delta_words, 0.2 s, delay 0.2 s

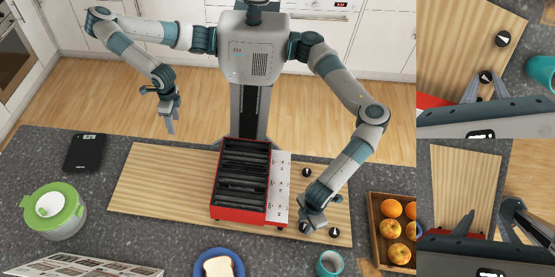R -195 1031 872, 0 100 0, 18 0 98, 65. L 306 1240 513, 0 100 0, 34 0 -94, 37. Base. Camera 2193, -4 79 61, 100 5 0

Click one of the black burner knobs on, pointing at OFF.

R right 0 tipaway 0 L left 2 up 25 cw 1 close 14 B500500500
